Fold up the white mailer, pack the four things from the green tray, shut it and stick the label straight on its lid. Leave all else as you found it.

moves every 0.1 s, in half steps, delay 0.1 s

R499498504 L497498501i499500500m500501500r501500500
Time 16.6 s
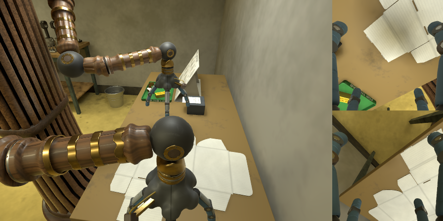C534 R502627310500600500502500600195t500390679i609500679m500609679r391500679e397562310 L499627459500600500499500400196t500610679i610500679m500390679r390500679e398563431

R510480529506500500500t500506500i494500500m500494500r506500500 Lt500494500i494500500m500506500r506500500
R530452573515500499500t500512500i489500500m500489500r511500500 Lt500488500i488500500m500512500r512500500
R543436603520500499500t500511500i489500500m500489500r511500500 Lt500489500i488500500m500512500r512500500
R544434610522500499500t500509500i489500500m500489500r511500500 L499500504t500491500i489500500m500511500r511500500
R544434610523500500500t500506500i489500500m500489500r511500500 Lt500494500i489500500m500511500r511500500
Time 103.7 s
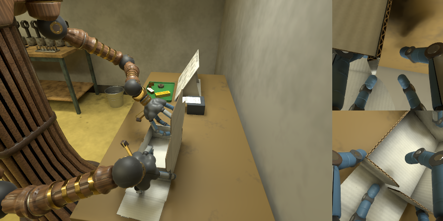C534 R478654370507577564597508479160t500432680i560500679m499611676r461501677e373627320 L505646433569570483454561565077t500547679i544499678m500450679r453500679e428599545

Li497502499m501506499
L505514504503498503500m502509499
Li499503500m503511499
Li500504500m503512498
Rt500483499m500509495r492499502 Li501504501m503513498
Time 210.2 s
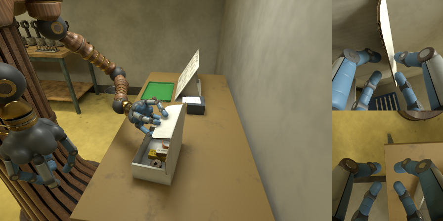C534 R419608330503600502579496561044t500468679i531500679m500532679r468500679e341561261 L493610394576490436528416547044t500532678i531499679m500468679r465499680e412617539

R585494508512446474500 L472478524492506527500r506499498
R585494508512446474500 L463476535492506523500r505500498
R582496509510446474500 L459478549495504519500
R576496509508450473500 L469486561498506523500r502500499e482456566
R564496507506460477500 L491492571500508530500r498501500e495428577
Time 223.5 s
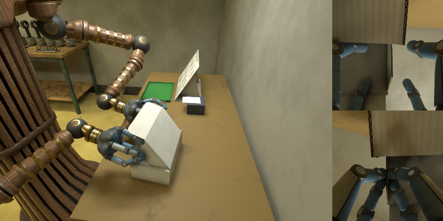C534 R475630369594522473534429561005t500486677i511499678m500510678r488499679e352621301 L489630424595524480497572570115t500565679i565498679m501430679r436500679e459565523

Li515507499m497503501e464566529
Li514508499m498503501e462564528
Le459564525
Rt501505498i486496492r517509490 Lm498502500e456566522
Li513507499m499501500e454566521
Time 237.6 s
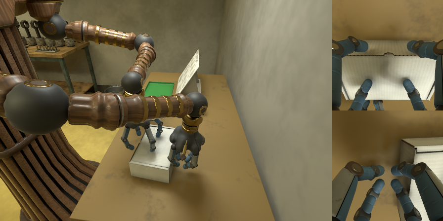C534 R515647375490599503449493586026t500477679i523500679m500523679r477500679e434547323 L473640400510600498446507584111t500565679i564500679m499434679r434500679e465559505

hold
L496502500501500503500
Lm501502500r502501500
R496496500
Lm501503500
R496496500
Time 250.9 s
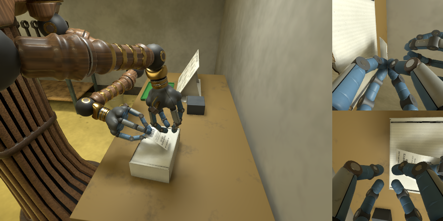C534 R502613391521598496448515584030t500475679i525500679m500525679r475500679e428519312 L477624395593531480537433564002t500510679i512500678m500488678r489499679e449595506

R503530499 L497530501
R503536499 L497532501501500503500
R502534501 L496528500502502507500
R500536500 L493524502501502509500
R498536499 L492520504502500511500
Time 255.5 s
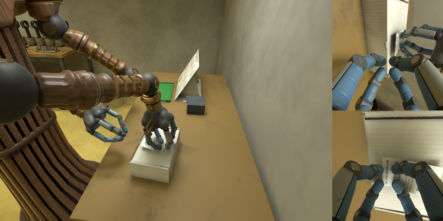C534 R495638393520598496448514584031t500475679i525499679m501526679r475500679e430533313 L448632401584550481550439561016t500518679i518500679m500482679r482500679e443605502

R492508497
R476508502i505498502
R464508506
R457506507i507502503m501506502
R454506509m502507503e498502495
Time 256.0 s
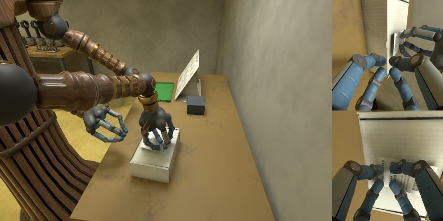C534 R492638393521598496448515584028t500475679i524495678m495523678r475500679e429533311 L448632401584550481550439561016t500518679i518500679m500482679r482500679e443605502

R453506510m503507503e497500497
R455506511i507504504m504506503e499502497
R458506510499498502500i506505503e498504495 Le499496504
R467506507i507506503m506506502e499502497 Le499498504
R480506503i506506503m505506502
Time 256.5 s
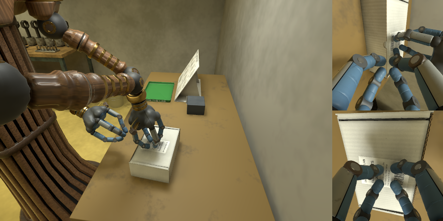C534 R480639396521598496447515584029t500475679i525496679m497524679r475500679e428532309 L448632401584550481550439561016t500518679i518500679m500482679r482500679e442605502

Ri506506503m506506502
Ri506506503
hold
R496494500t500494500i513505503m504511502r494500500 Lt500505500i505500500m500495500r495500500
R498472499t500489500i520505502m504518502r489500500 Lt500511500i510500500m500489500r489500500
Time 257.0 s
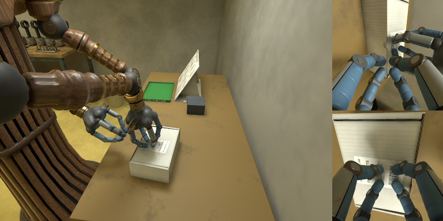C534 R479638396520598495447515584031t500475679i525501679m501526679r475500679e428531309 L448632401584550481550439561016t500518679i518500679m500482679r482500679e442605502

R492456480t500486500i523502500m500517500r486500500 Lt500515500i515500500m500484500r484500500
R478452443i508498498m497507499e462464452 Lt500517500i518500500m500482500r482500500
R467456411i499496498m497500498e437460423
R459460393i494496499m498497499e422464416
R455462385e412460416
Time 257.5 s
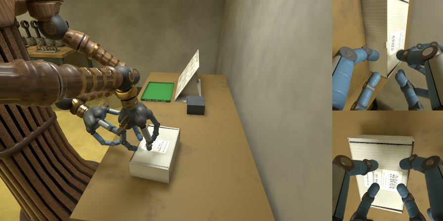C534 R474628381521598496447515584061t500460679i543501679m501542679r461500679e419524299 L448632401584550481550439561057t500539679i538500679m500462679r462500678e442605502

R455464385e404460420
R464472414e423474442
R482486461e465490474
Re500502500
hold
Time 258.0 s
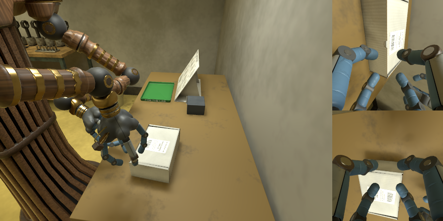C534 R466621359521598496447515584060t500460679i540500679m500540679r461500679e399515281 L448632400585550481550439561060t500540679i540500679m500461679r460500678e442605502

hold
hold
hold
L495498502
hold
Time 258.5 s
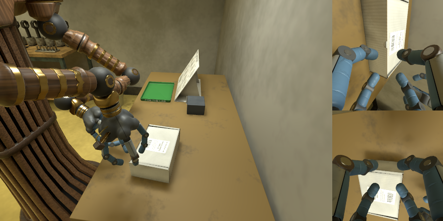C534 R466621360520598496447515584060t500460679i540500679m500540679r461500679e399515281 L448632401584550481550439561060t500540679i540500679m500461679r460500678e442605502

hold
hold
R499494502 L497496501e503492497
R499482502e502486501 L497484501e503482497
R497468501e502472501 L499468502e502468501
R497456503e500462500 L499456502e502460501
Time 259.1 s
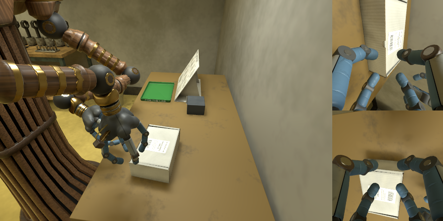C534 R467618360520598496447515584060t500460679i540500679m500540679r461500679e399514281 L448630401585550481550439561060t500540679i540500679m500461679r460500678e443604502

R499450504e500460500 L497452503e500460500
R499456502e502464501 L497456503e499462502
R499462502e502466501 L499462502e499462502
R497464501e502466501 L499464502e499462502
R497462503e502464501 L499462502e500462500
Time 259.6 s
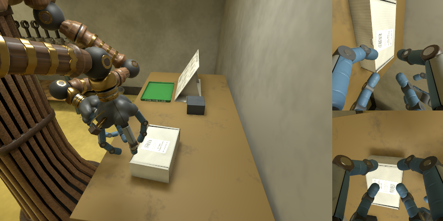C534 R467607360520598496447515584060t500460679i540500679m500540679r461500679e399502281 L448618401584550481550439561060t500540679i540500679m500461679r460500678e443593501

R499462504e502468501 L497462501e499462502
R499462504e502466501 L497462501e499462502
R499464502e502466501 L499464502e499462502
R497472501e504472501 L499472504e499464504
Re506486502 Le498476506
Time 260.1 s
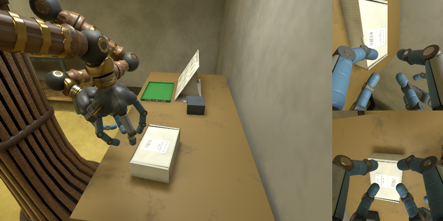C534 R467597360520598496447515584060t500460679i540500679m500540679r461500679e399492281 L448608400585550481550439561060t500540679i540500679m500461679r460500678e443583501

R499496504
hold
hold
hold
R519522528500502500500
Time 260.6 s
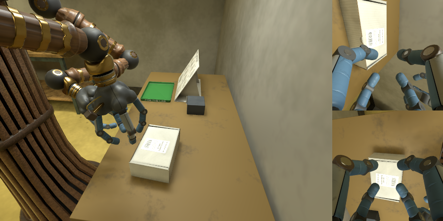C534 R467596360520598496447515584060t500460679i540500679m500540679r461500679e399490281 L448608401584550481550439561060t500540679i540500679m500461679r460500678e443580502

R541546556
R552556568500504500500
R550556567e570552558
R546554566499502497500e566546563
R547552564499504497500e560550563
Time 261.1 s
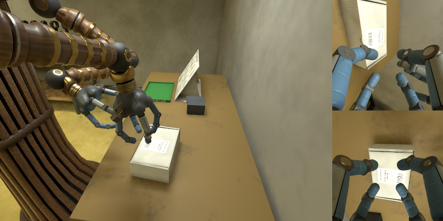C534 R478609375519598495449514585060t500460679i540500679m500540679r461500679e414501292 L448608401584550481550439561060t500540679i540500679m500461679r460500678e443580502

R547554564501504498500e555552563
R545554562e552550568
R540556553501502498500
R529556543
R517556523
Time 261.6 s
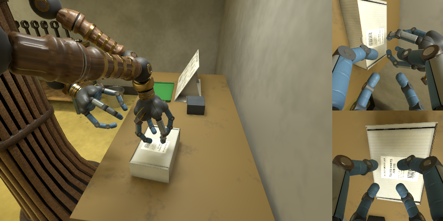C534 R490625391519598495452514586060t500460679i540500679m500540679r461500679e428514310 L448608401584550481550439561060t500540679i540500679m500461679r460500678e443581501

R505556508
R499544502e505526515
R500528500e503514510
R500518500499502497500
R501516498
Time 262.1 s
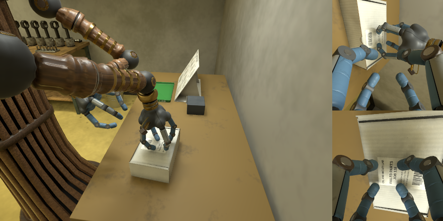C534 R492638393520598494452515587060t500460679i539499679m500539679r461500679e431523316 L448608401584550481550439561060t500540679i540500679m500461679r460500678e443580502

R510508495
R520508492
R527508491501500498500
R527506491i501500501
R527506491i502499501m498502501
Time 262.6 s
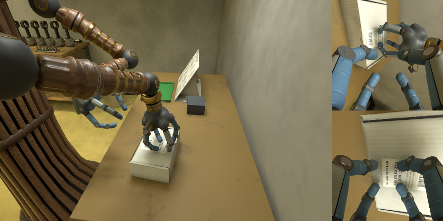C534 R496638392519598495452514587059t500460679i538501678m501539678r461500679e431524317 L448607401584550481550439561060t500540679i540500679m500461679r460500678e443580502

R525506490m498502502
R527506491i503498502
R524506492m497503502
R515508493i503497502
R506508496i503497502
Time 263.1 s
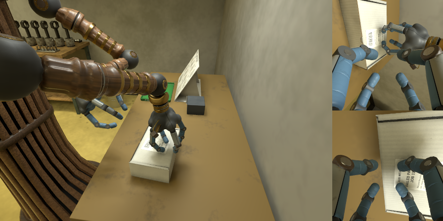C534 R503638390519598495452514587059t500460679i539502678m501538678r461500679e432525318 L448607401584550481550439561060t500540679i540500679m500461679r460500678e443580502

Rm497504502
hold
R501504498t500497500i507497502m497507502r497500500
R501488498i508497502m497508502e502488501
R500466496i509497502m497509502e500474494
R490444486i503500500m500503500e494464481
R477432470i498501499m502498499
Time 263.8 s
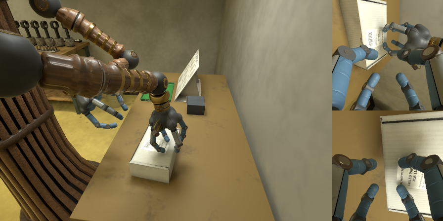C534 R503635389520598495453514587068t500457679i545498680m498545680r458500679e432522317 L448608401584550481550439561060t500540679i540500679m500461679r460500678e443580502

R464426448i497502499
R455422432i497501499m502497499 L496498499
R453420425e450440433
R453422425e445440435
R452420427e440444437
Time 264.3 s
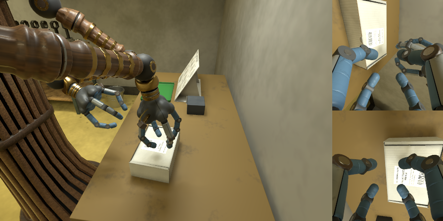C534 R494615374521598495453515587066t500457679i543500679m500543679r458500679e421507300 L448607401584550481550439561060t500540679i540500679m500461679r460500678e443580502

R455426432e441446446
R471452457e465466472
Re490492492
hold
hold
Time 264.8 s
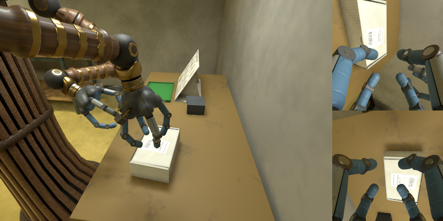C534 R486600360521598495452515587066t500457679i543500679m500543679r458500679e409496288 L447607400585550481550439561060t500540679i540500679m500461679r460500678e443580502

hold
hold
hold
hold
hold
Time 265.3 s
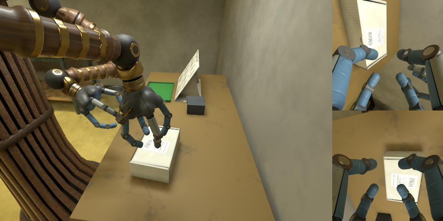C534 R486600361521598495453515587066t500457679i543500679m500543679r458500679e409496289 L448607401584550481550439561060t500540679i540500679m500461679r460500678e443580502

hold
hold
hold
hold
hold
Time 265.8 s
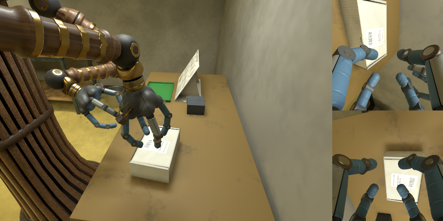C534 R486600361521598495453515587066t500457679i543500679m500543679r458500679e409496289 L448607401584550481550439561060t500540679i540500679m500461679r460500678e443580502

hold
hold
hold
hold
hold
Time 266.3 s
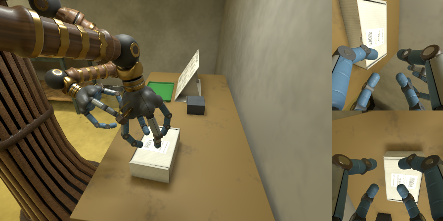C534 R486600361521598495453515587066t500457679i543500679m500543679r458500679e409496289 L448607401584550481550439561060t500540679i540500679m500461679r460500678e443580502

done
